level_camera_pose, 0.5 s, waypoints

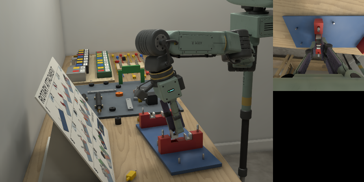R 94 397 976, 25 97 6, -25 0 97, 13. Base. Camera 483, -1 29 96, 100 5 0
R524599494525597506475500597013 B500500500

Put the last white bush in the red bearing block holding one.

R523600494525597506475500597009
